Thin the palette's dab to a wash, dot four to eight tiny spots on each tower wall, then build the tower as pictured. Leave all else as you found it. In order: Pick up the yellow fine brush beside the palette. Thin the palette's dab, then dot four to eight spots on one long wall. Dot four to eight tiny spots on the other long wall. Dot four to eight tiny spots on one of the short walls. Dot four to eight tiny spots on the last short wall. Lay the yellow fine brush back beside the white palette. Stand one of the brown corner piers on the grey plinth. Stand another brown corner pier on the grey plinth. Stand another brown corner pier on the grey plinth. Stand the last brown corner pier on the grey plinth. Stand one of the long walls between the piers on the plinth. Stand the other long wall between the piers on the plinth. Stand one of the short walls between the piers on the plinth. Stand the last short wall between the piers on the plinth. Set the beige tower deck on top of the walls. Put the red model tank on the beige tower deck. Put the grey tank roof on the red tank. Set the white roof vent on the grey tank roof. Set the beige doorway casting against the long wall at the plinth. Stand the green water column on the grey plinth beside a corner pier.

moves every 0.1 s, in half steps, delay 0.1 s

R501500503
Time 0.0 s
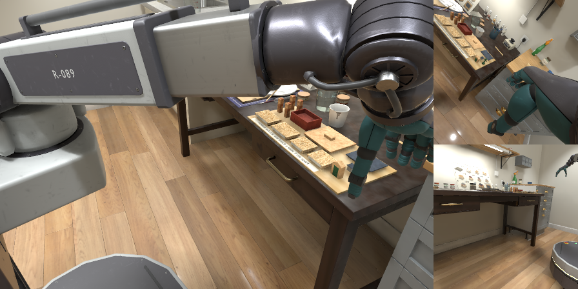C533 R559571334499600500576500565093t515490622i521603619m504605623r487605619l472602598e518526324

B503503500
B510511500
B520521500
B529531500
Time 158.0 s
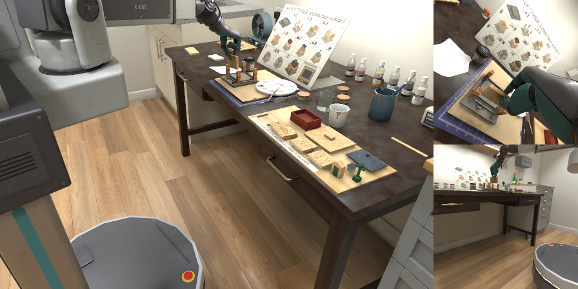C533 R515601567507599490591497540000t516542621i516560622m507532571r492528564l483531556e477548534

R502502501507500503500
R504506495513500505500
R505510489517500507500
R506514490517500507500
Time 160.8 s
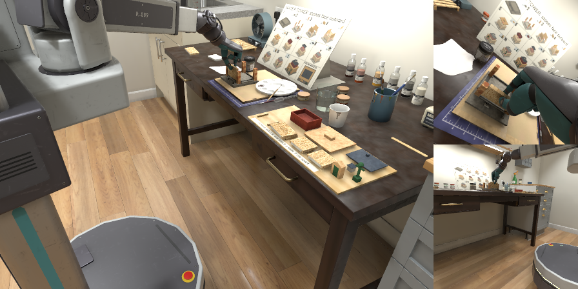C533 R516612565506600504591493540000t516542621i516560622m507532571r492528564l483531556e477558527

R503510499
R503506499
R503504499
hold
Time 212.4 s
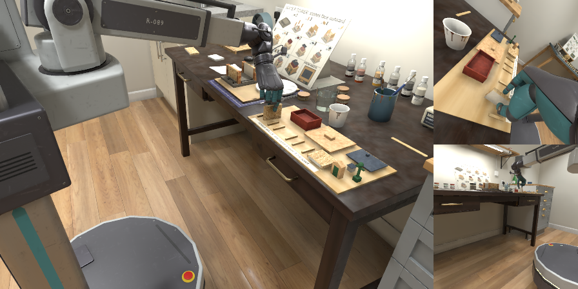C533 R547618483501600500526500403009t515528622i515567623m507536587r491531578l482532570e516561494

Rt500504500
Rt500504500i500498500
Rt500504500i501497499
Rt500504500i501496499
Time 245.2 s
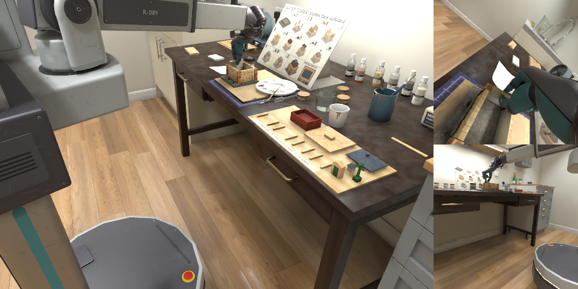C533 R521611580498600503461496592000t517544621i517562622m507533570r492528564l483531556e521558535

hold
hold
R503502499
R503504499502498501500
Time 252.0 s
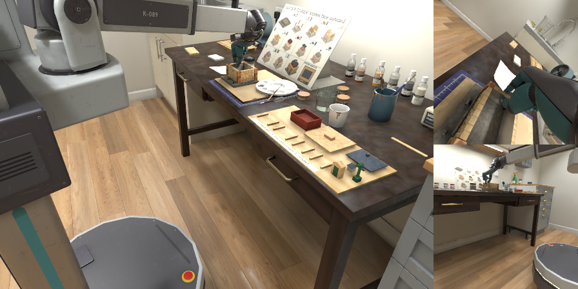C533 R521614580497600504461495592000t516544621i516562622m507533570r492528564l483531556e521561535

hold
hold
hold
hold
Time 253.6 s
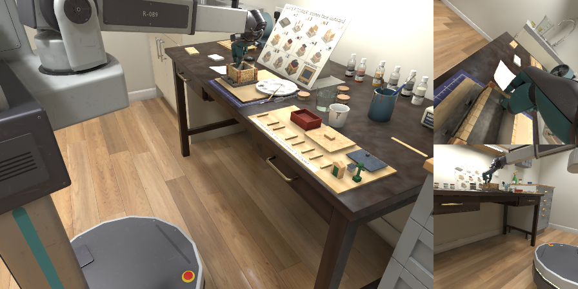C533 R521614580497600504461495592000t516544621i516562622m507533570r492528564l483531556e521561535

hold
hold
hold
Rt501516493
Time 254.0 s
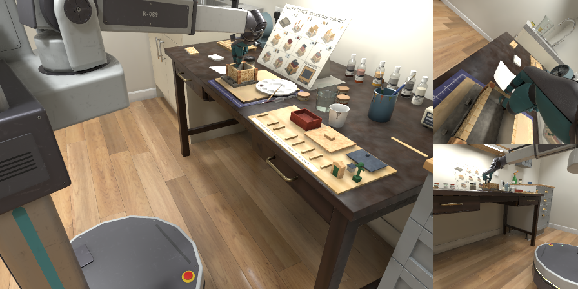C533 R521614580497600504461495592000t516544621i516562622m507533570r492528564l483531556e521561535

hold
hold
hold
hold
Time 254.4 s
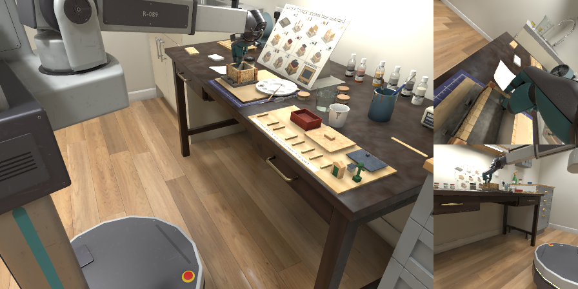C533 R521614580497600504461495592000t516544621i516562622m507533570r492528564l483531556e521561535

hold
hold
hold
hold
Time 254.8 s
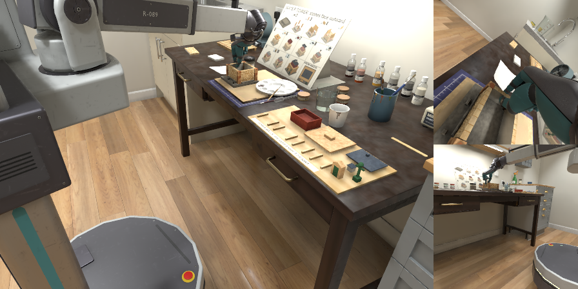C533 R521614580497600504461495592000t516544621i516562622m507533570r492528564l483531556e521561535

hold
hold
hold
hold
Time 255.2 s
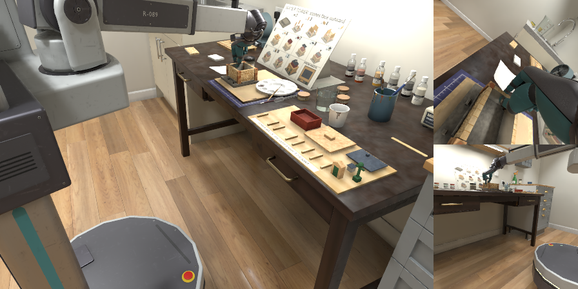C533 R521614580497600504461495592000t516544621i516562622m507533570r492528564l483531556e521561535

hold
hold
hold
hold
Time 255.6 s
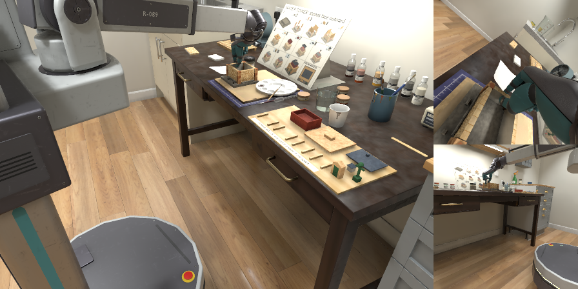C533 R521614580497600504461495592000t516544621i516562622m507533570r492528564l483531556e521561535

Rt501511495i502488497
R503498499t500503499i500497499m500500499r500500499
Rt500499500i500501500m500500501r500501500
Rm500500499r499500500
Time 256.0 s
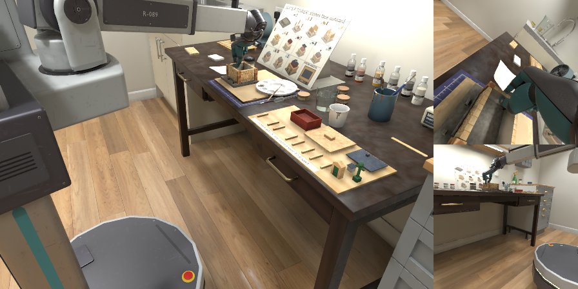C533 R521614580497600504461495592000t516543621i516562622m507533570r492528564l483531556e521561535

R500500500t500499500i500501500m500500499r499500500
R500498500m500500499r500500499
R500494500t500497500i499503501
R501486498t500492500i499505501m500500505r500500503l500499504
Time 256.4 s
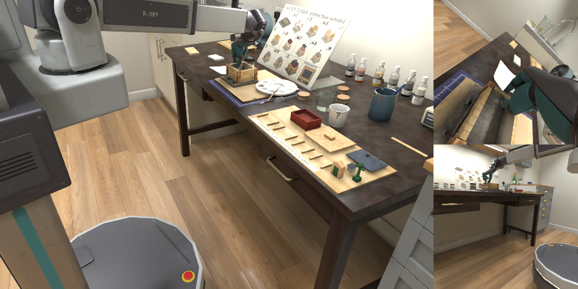C533 R521614580497600504461495592000t516542622i516564622m507533571r491529565l483531556e521561535

R503478499t500490500m500501507r500499506l500500504
R503472499i500501500m500502511r500502509l500500506
R503474499t499495500i500499500m500501504r500502507l500501509
R501480498i500498500m500501506r499503507l500501509
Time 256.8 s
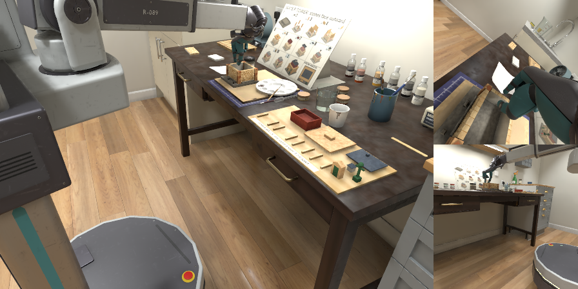C533 R522610580498600504461495592004t516533622i515569623m507534578r492528571l483531561e521557535

R501488498i500498500m500501506
Ri500497500
Ri500498500m500502504l500501502
hold
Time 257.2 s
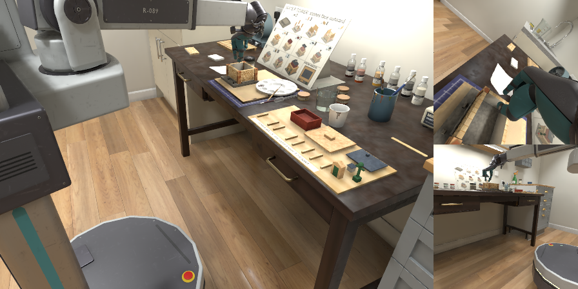C533 R521607580498600504461495592005t515530622i515566623m507535585r491531578l482532569e521555535

hold
Rt500499500i500502500
Rt500487503i499517500m499507509r500501503l500500502
Rt497463502i501541494m497531525r498514521l498504512
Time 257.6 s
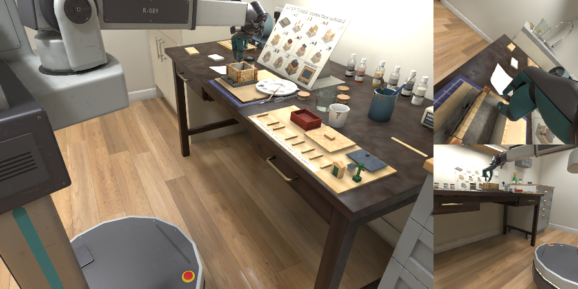C533 R521607580497600504461495592006t515530622i515565623m507537587r491532578l482532570e521555535

Rt500444491i504553484m497563525r495552536l492529531
Rt500450484i505545479m498578510r496584524l488569524
Rt500467481i505524484m500560495r499580502l488584494
Rt501486488i503512489l494559481
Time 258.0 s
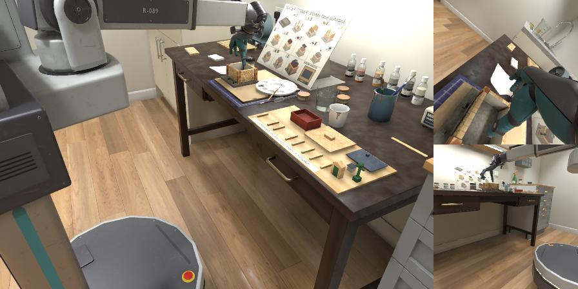C533 R521607580497600504461495592093t514478618i518618610m503595615r487579615l475561601e521555535

Rm501516492l498528478
Rt501498497r500510493l500509490
Rt500500499i501500500m500503499r500504497l500503497
R503494497t500503502i500496504m500496504r500497503l502497504
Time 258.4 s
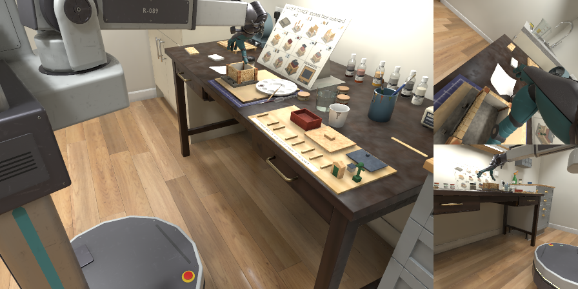C533 R521607580497600504461495592093t515464605i521630599m504630604r488628603l468622579e521555535

R506484492500502500500t500507504i500492507m500492507r500493506l502493508
R513476475500508500500t501507506i500490509m500492507r500495504l502496505
R524470454497514501500i500495504m500495504r500495504l501497504
R537470427497522501500t500504505i500496503m500496503r500496504l501498503
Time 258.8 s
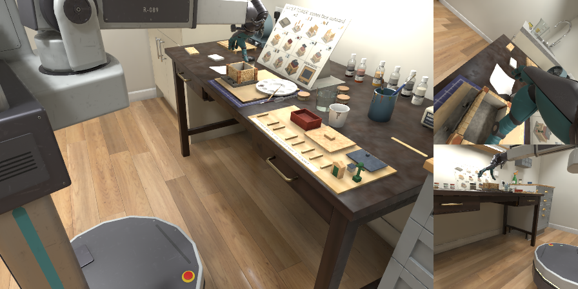C533 R523604578498600504463495593093t515469609i521623606m504624610r488625606l470618585e521552532

R552474402497530501500t500503504i500498502r500496503
R559482384497536501500t500504503i500499501m500499500
R563490375497540501500t500510504i500495502m500498500
R564494373496540500500t500500499i500499501m500500501
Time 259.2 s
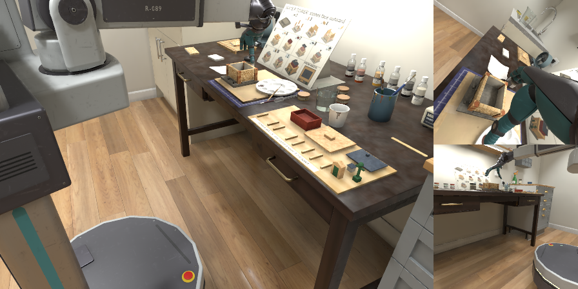C533 R532599559497600503482496598093t515474615i521619609m504620613r488620610l471615587e523547514

R564496373496540500500t500501501i500498502m500500501
R566494374496540500500t500506503i500496502m500498501
R567496372496540500500t500496498i500501499m500500501
R567496372496540500500t500496497m500501500
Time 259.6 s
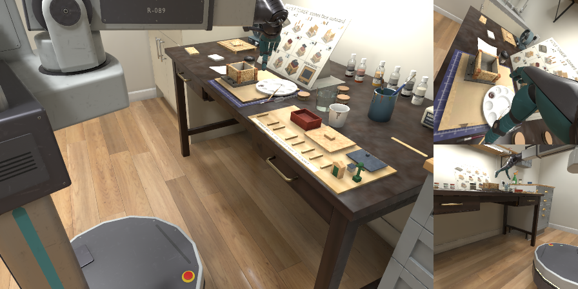C533 R546598532497600502512498599093t515479617i521616611m504620613r488620610l471615588e526545490

R567496372496542500500t500494497m500501500
R566496374496540500500
R567494372496540500500
R567496372496540500500
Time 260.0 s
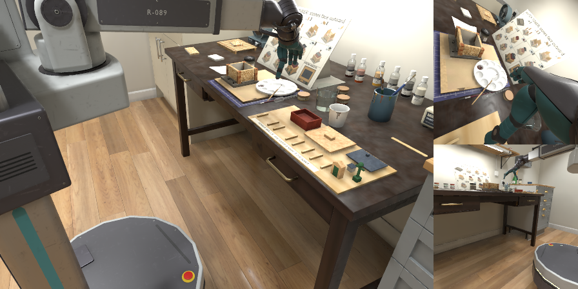C533 R559597506497600501540500592093t515475615i521618609m504620614r488620610l471615588e530544469

R567498372496542500500
R568506374496540500500
R564518377495540502500
R561536385496538500500
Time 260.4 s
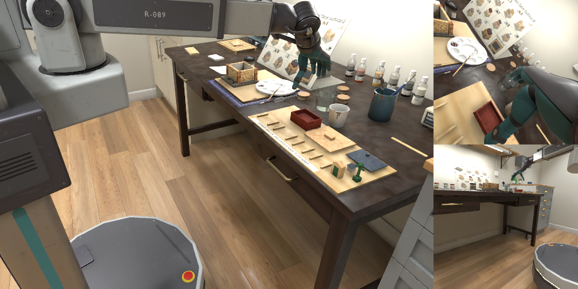C533 R573596479496600500565502576093t515475615i521618609m504620614r488620610l471615588e535543450

R559554390494534500500
R549566408496530500500
R539572427496524500500
R526564453496516498500
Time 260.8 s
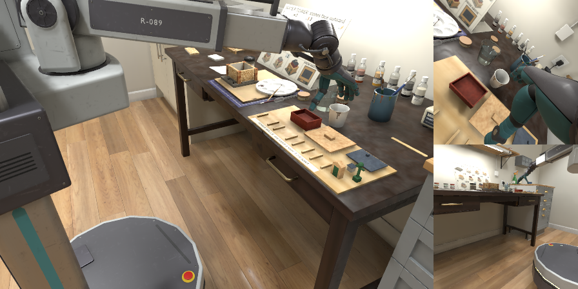C533 R585606456495600499582505557093t515475615i521618609m504620614r488620610l471615588e542551435

R517550475496508498500
R509530489498504499500
R503514497
hold
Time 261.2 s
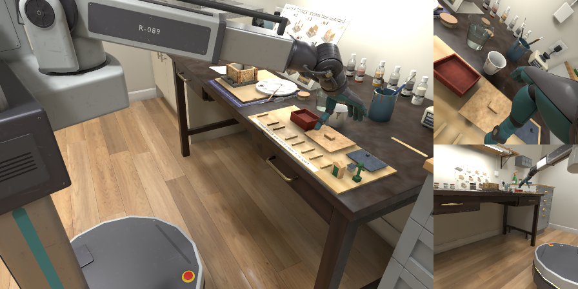C533 R589617449495600498586505550093t515475615i521618609m504620614r488620610l471615588e544560431

hold
hold
hold
hold
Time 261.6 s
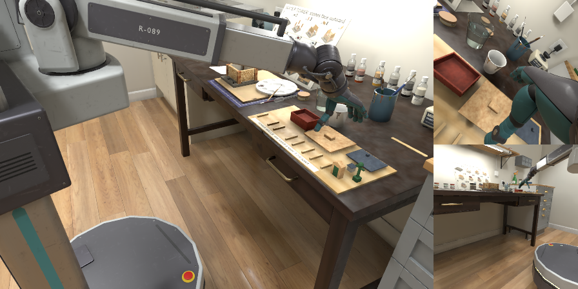C533 R589617449495600498586505550093t515475615i521618609m504620614r488620610l471615588e544560431

hold
hold
hold
hold
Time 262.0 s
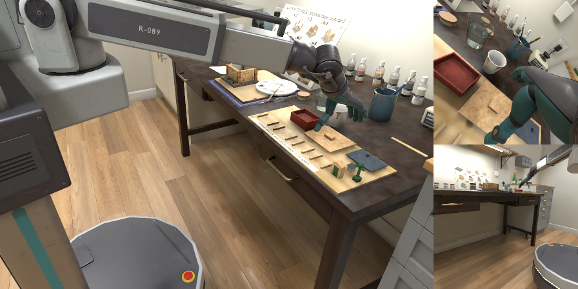C533 R589617449495600498586505550093t515475615i521618609m504620614r488620610l471615588e544560431

hold
hold
hold
hold
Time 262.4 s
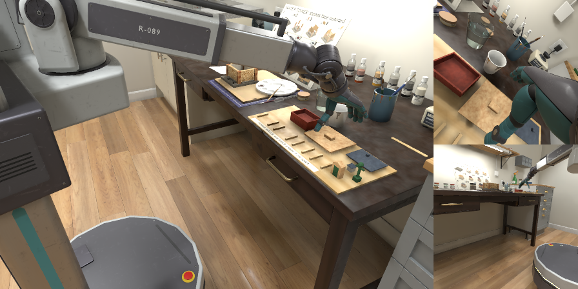C533 R589617449495600498586505550093t515475615i521618609m504620614r488620610l471615588e544560431

hold
R499508502
R499516502
R498528504499500502500
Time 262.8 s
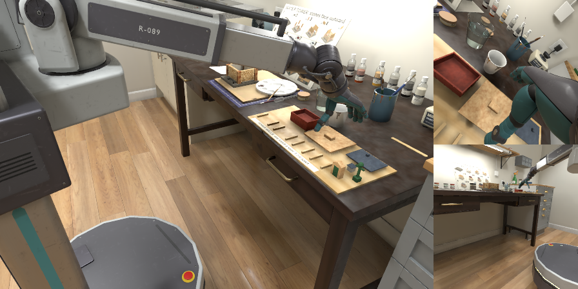C533 R588618449495600498586505550093t515475615i521618609m504620614r488620610l471615588e544561431

R498536504
R499538502
R500534500
R500524500
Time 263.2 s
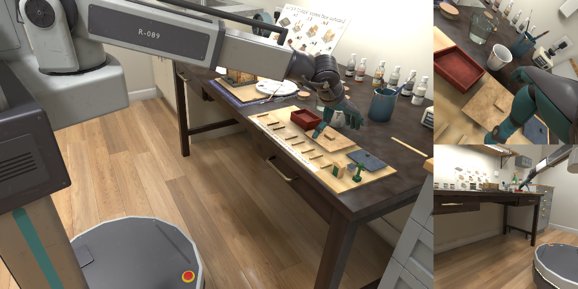C533 R588624450495600498586506550093t515475615i521618609m504620614r488620610l471615588e544566432

R499514502
R499506502
hold
hold
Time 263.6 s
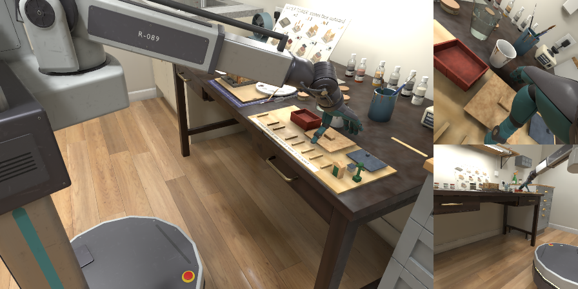C533 R588628450495600498586506550093t515475615i521618609m504620614r488620610l471615588e544569432

hold
Rt500504501i500498502m500496503r500498502l501497503
Rt500508503i500494504m500493505r500495504l501493506
Rt500510504i500491506m500490506r500492506l500491508
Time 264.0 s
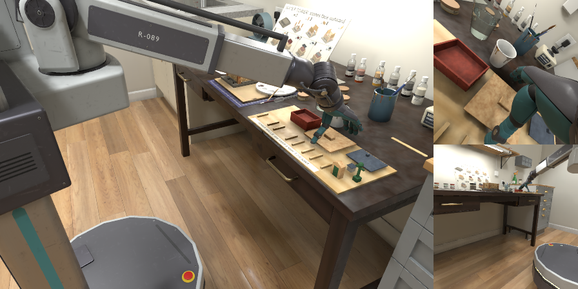C533 R588628450495600498586506550093t515475615i521618610m504619614r488620610l471615588e544569432

Rt500511506i500489507m500489507r500490507l500490508
Rt500503502i500489506m500489504r500489506l500491506
Rt500494497i500490505m500489503r500488504
Ri500496502m500495500r500493501l500496502
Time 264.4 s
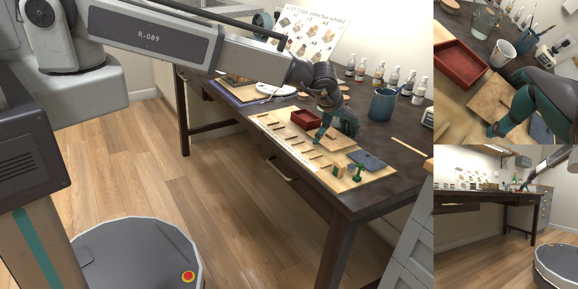C533 R588628450495600498586506550093t515485620i521606618m504606622r488609618l472603598e544569432

Ri500498501m500496500r500496500l500499501
Ri500499500r500498500
Rt500501500i500499500
Rt500507503i500497501m500497501l500498501
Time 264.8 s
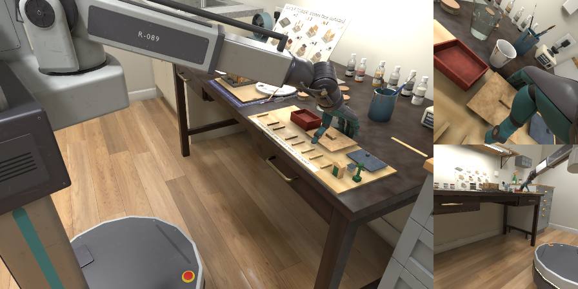C533 R588628450495600498586506550093t515477616i521601620m504600622r488601619l472600599e544569432

Rt500513505i500494502m500495501
Rt500516505i500492502m500494501
Rt500514503i500493502m500494500r500494500l500496502
Rt500514502i500487502m500490499r500492500l500494503
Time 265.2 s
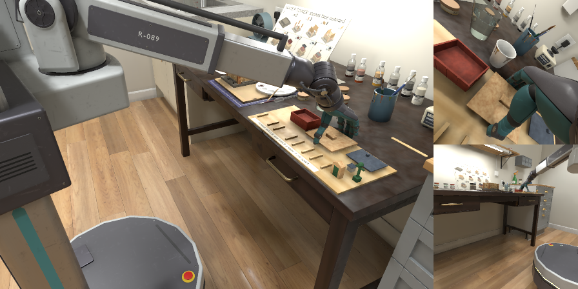C533 R588628450495600498586505550093t515487620i521598621m504598623r488600620l472598600e544569432

Ri499484503m500490500r500492500l501494503
Rt499512501i499483503r500498500
Rr500498500
hold
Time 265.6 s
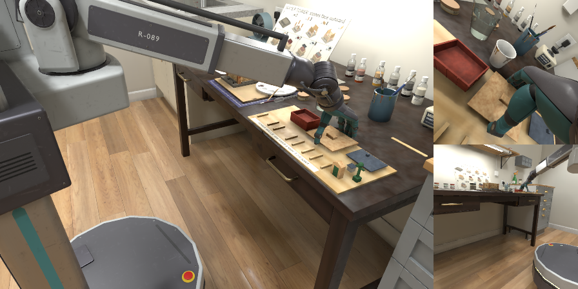C533 R588628450494600498586506550093t516490621i521599621m504596623r488595619l472591603e544569432

hold
R500502500
hold
hold
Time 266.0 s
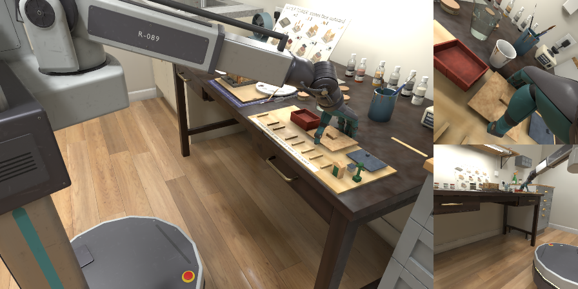C533 R588628450495600498586506550093t516490621i521599621m504596623r488595619l472591604e544569432

R500494500
R499484502
R498462506t498511501r500496501
R494442515
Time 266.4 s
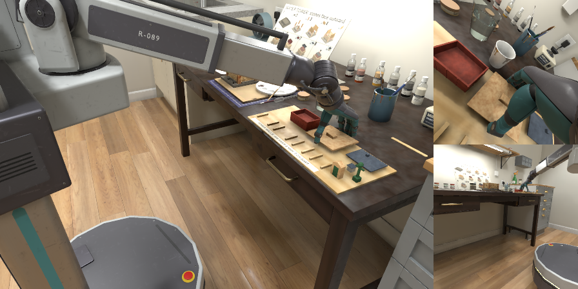C533 R588626450494600498586506550092t516490621i521598621m504595623r488595619l472591604e544568432

R485424531
R477420549i500485503m500493500r500498500
R466430570
R458450591
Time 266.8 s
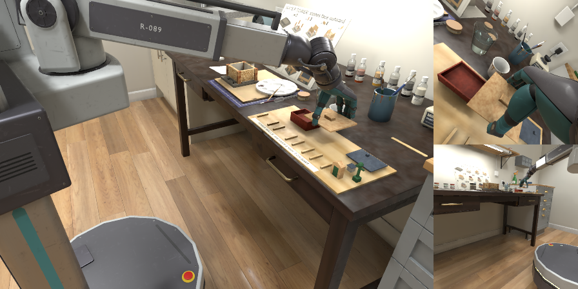C533 R585612455495600498586506550092t516489621i521598621m504595623r487594620l472591604e540556437

R449470607
R444486618
R441494621t497512501i499487502
R440496622
